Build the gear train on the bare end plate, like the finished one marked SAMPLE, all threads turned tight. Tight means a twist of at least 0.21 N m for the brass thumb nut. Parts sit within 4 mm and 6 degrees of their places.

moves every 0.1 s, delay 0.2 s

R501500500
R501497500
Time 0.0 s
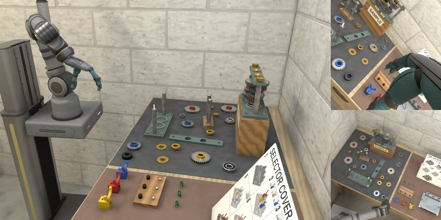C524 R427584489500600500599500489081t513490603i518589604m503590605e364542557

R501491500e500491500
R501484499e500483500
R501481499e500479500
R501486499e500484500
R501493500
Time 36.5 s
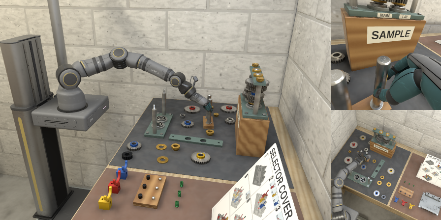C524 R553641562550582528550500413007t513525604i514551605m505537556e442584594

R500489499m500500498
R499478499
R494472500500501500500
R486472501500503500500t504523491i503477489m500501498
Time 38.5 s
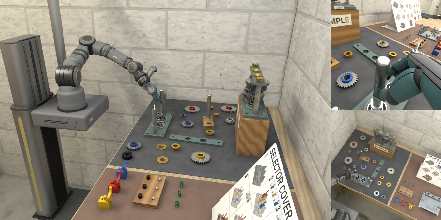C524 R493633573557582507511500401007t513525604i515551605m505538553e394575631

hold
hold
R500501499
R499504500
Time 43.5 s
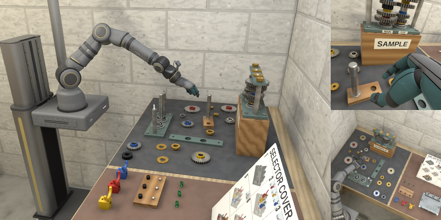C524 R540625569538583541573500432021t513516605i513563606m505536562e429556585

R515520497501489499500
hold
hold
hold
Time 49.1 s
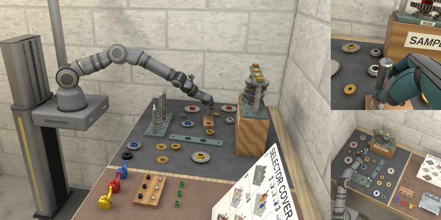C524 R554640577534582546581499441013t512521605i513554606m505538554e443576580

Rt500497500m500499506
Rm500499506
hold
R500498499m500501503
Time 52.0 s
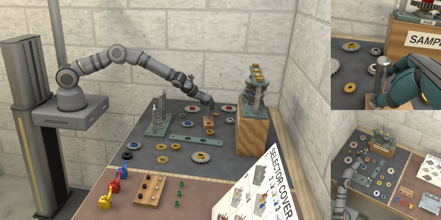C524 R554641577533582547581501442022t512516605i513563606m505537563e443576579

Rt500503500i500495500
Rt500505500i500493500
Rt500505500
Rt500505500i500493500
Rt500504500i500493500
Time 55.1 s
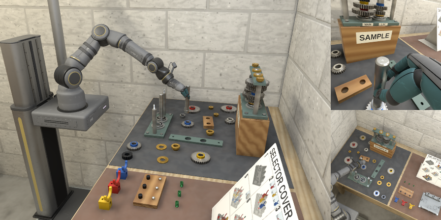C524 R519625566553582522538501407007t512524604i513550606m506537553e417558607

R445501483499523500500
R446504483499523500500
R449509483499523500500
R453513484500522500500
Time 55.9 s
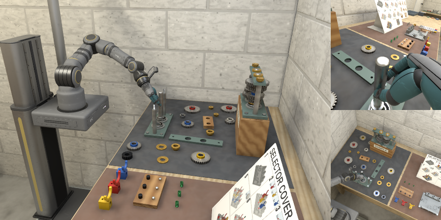C524 R490631557557582497494501400007t512524604i513550606m506537553e401575629

hold
Rt505524491i505476489m500501500
hold
hold
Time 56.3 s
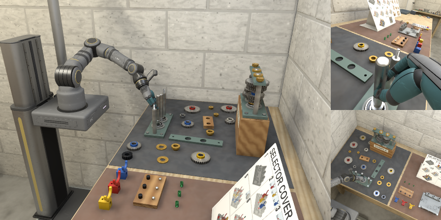C524 R489633556557582494490500401007t512524604i513550606m506537553e401578630

hold
hold
R500499499
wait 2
R501501500
R501503500
R501505500
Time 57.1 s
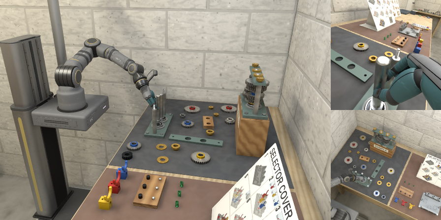C524 R489633556557582494490500401008t513524604i513550606m506538553e401578630

R500505500
R500506499
R499506499501500500500
R499507498
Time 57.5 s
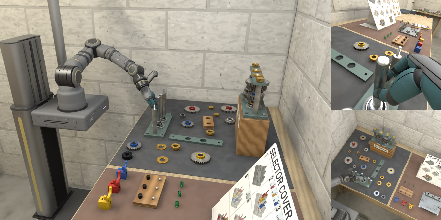C524 R489635557557582494490500401008t513524604i513550606m506538553e402579630

R499506499
R499506498501500500500
R499505499
hold
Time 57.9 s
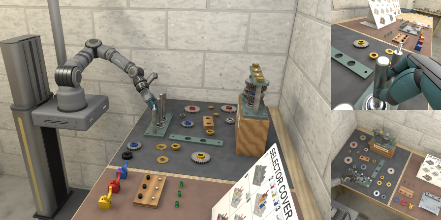C524 R489638556557582495490501401008t513524604i513550606m506538553e402579630

R499502499501500500500
R500499499
hold
R501499499500500500500
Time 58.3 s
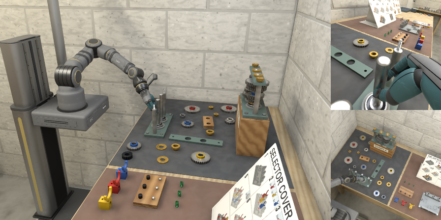C524 R489638556557582495490501401008t513524604i513550606m506538553e403579630

hold
hold
hold
Rt502517495i503484494
R500500499t501504499i501496499
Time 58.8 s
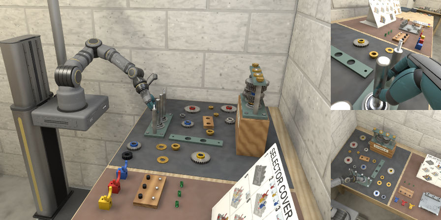C524 R489638556557582495490501401008t513524604i513550606m506538553e403579630

Rt500499500i500501500
Rt500499500i499501500
Rt500498500i499501500
Rt500498500i499502500
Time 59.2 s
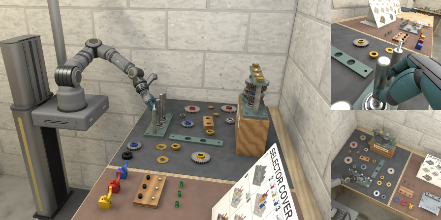C524 R489638556557582495490501401011t513522605i513552606m506538553e403579630

Rt500494500i500508499m500500502
Rt500493500i500511499m500499505
Rt500496500i500508499m500499504
Rt500499500m499499506
Rt500501500
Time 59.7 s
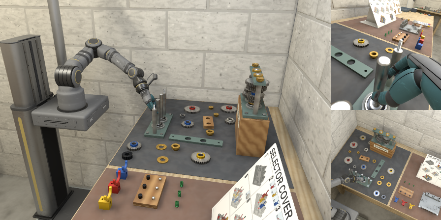C524 R489638556557582495490501401020t513516605i513560605m506537556e403579630

Rm500500504
R500496499m500500502
R500485499i500499500m500500502
R500470499
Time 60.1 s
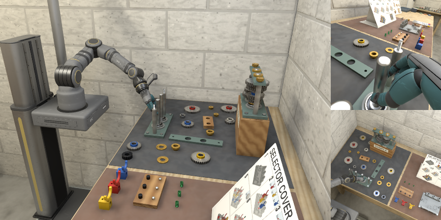C524 R489638556557582495490501401021t513517605i513562605m505537561e402579630

R501453499
R502445496500498500500
R505451487500495500500
R509466476500491500500t500496500i500504500
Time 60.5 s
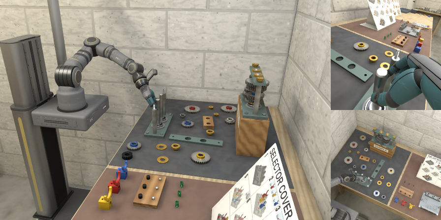C524 R489625556557582496490501400020t513517605i513562605m505537562e400575629

R516488460500488500500t500490500i500510500
R520506448500485500500t500488500i500512500
R518519441500484500500
R512524441500485499500i500505500
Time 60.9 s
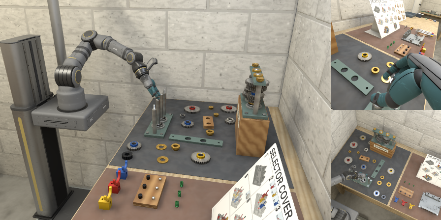C524 R492618548556583502500502400028t513512605i513567605m505537562e405561618

R503522449499487498500
R496517459499489498500
R492513467499490498500t500499500
R490511470499490499500
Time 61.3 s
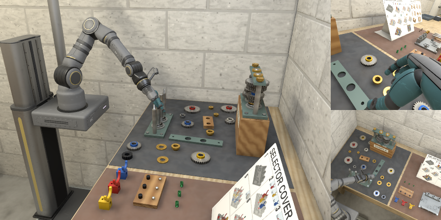C524 R496626530555583511517502401038t513505605i513574605m505537562e412544588

R487511470500491499500e489492440
R484513470500491499500e490497450
R481516472500490499500e492500457
R479522472500489499500e496504459
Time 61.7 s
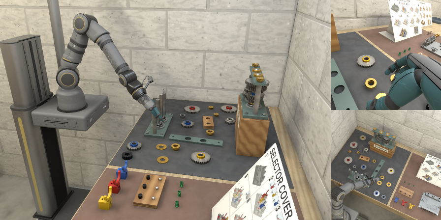C524 R492631520554582516527501404039t513504605i513574605m505537562e409540567

R479534473500487499500
R480546475501485500500
R485548482501486500500
R491541490501489500500
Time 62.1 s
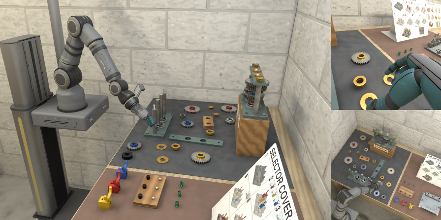C524 R484641510552582523541500409039t513504605i513574605m505537562e410543553

R496526496500493500500
hold
hold
hold
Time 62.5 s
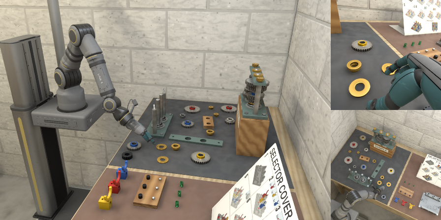C524 R482652508550582529550500413039t513504605i513574605m505537562e413549544

hold
R507502502
R515505506
R523511509
R526515511
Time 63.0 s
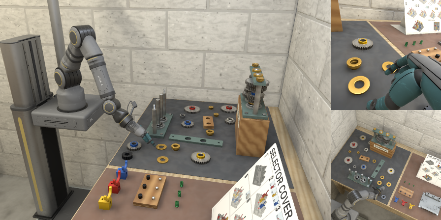C524 R483652508550582529550500414039t513504605i513574605m505537562e415550544

R524516509
R519515507
R513514505
R508512503
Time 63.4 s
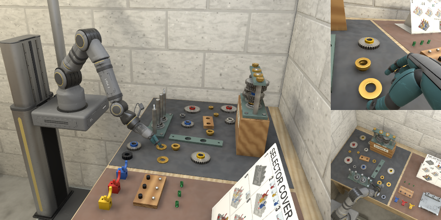C524 R491657512549582529551500414039t513504605i513574605m505537562e421554545

R505508502
hold
hold
Rt500502500i500497500
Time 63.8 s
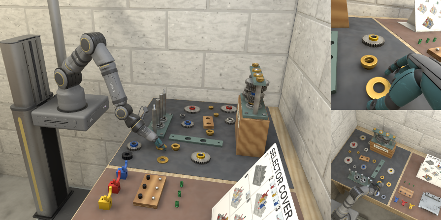C524 R494661513549582529551500414039t513504605i513574605m505537562e424557545

Rt500504500i500494500
Rt500504500
Rt500504500i500495500
Rt500504500i500495500
Ri500495500
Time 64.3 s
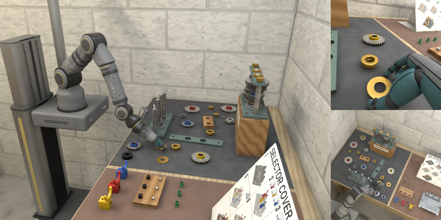C524 R494661513549582529550500414033t513507605i513569605m505537562e424557545

R500500500t500504500i500495500
Rt500504500i500501500
Rt500504500i500501500
Rt500505500i500494500
Rt500505499i501491499m500500498
Rt500505499i501490499m500500497
Rt500507499
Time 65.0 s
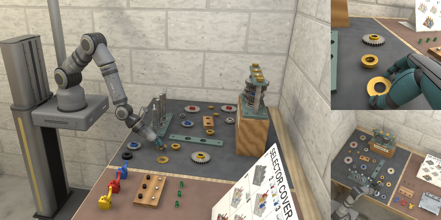C524 R494661513550582529550500414026t513512605i513565605m505537562e424557545

Rt500507499i500493499m500500497
Rt500507500i500493499
Rt500507499i501492498m500500498
Rt500508499i501491498m500500498
Rt500509499i501490498m500500498
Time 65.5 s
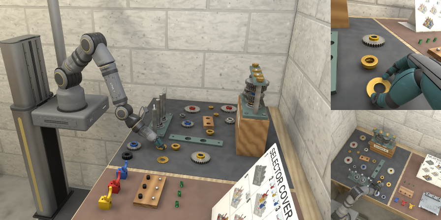C524 R494661513550582529551500414020t514516604i513560605m505537558e424556545

Rt500511498i501489498m500500498
Rt499512498i501488497m500500498
Rt499513498i501487497
Rt499514497i501486496m500501498
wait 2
R500490501500501500500
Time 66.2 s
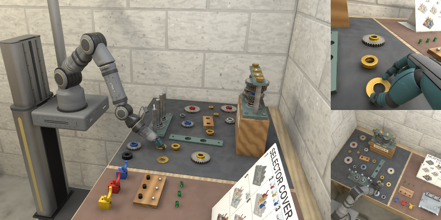C524 R494661513550582529550500414021t514515604i513560605m505538554e424556545

R501476502500502500500
R503457505500505500500t500512498i501488498m500500499
R504444509500507500500t500507499i501493499
R504436512500509500500t500509498i501491498
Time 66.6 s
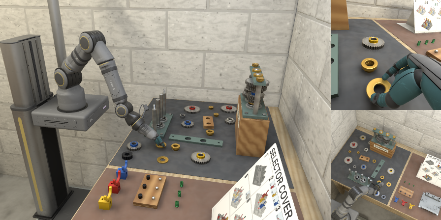C524 R494654513550582528549500413021t513515604i513560605m505538554e421552547

R505433514500509500500t501510498i502490497
R505435514500509500500t501512498i502488497
R505439514501509500500t501515497i502486496
R505446513501508500500
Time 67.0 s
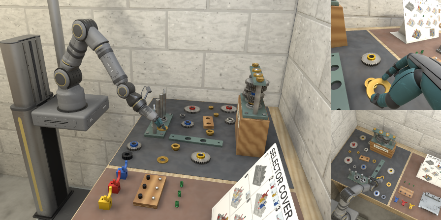C524 R496633517553582522539499408021t513515604i513559605m505538553e411542560

R505454511501506500500
R504467508
R503481504500502500500
hold
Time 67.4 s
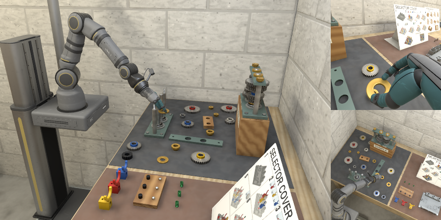C524 R497617521554582519532500405021t512515604i513559605m505538553e405538571

hold
hold
hold
B499502500
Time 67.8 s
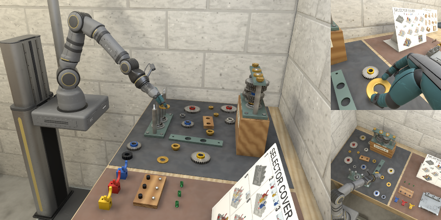C524 R497616521554582518531500405021t512515604i513559605m505538553e405538573

B495510500
B489524500
B482537499
B478546499
B476550499
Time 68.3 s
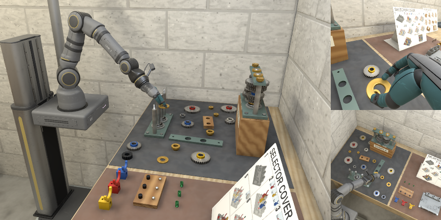C524 R495616530554582518531501405021t512515604i513559605m505538553e402538582

B478548500
B481540500
B487528500
B493514500
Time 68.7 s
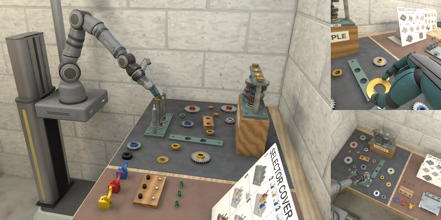C524 R490615553554582518531500405021t512515604i513559605m505538553e397538603

hold
hold
hold
hold
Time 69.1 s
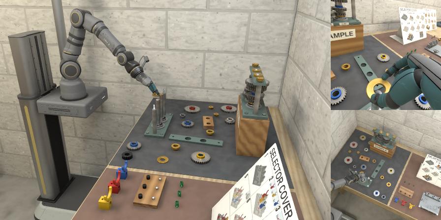C524 R489616555554582518531500405021t512515604i513559605m505538553e396538607

hold
hold
R501506499501500499500
R502512499502500499500
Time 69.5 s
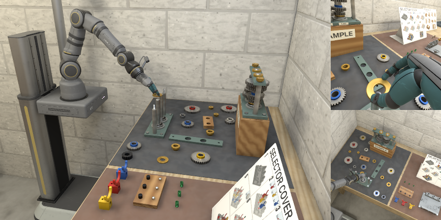C524 R489616556554582518531500405021t512515604i513559605m505538553e396538607

R501515499
R501513499
R500511500501500500500
R500511500
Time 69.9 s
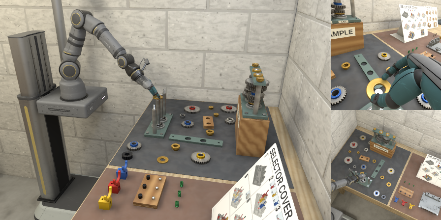C524 R489620556555581519531502405021t512515604i513559605m505538553e398539605

R500513500
R500517500
R500526499
R500534499
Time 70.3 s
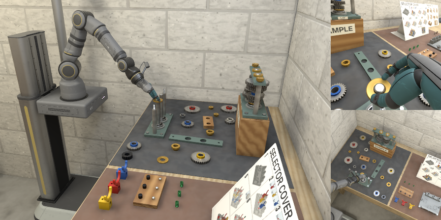C524 R489624556555581520531502405021t512515604i513559605m505538553e400540604

R500541499
R500543500
R500544500
R500543500t501510498i501491498
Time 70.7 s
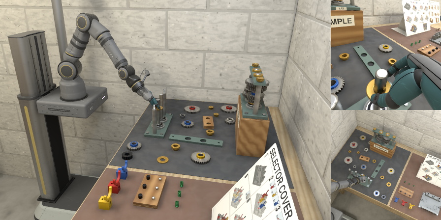C524 R489636556555581520531502405021t512515604i513559605m505538553e407544600

R500539500t501505499i500495499
R499532499
R499521499
hold
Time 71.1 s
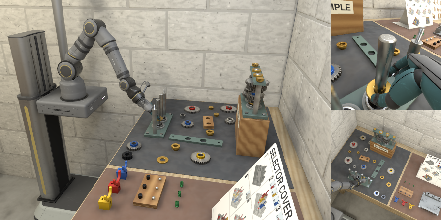C524 R490650556555581520531502405021t513515604i513559605m505538553e415550597

R500503500
hold
hold
Rm500500501
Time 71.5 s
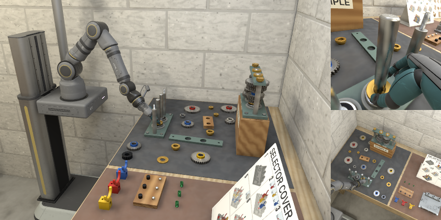C524 R489652556555581520531502405021t513515604i513559605m505538553e417551597

Rt500502500i500499500m500499503
Rt500495501i500508501m500499506
Rt500491500i500513500m500500506
Rt500490500i500515500m500500505
Ri500509500m500500505
hold
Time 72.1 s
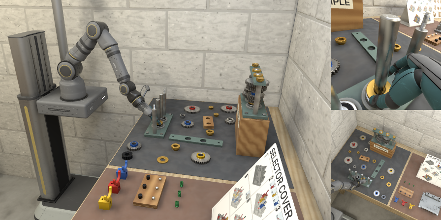C524 R489652556555581520531502405033t513508605i513570605m505537559e417551597

Rm500500502
R500498499
R500489499i500499500
R500476499
R500458500
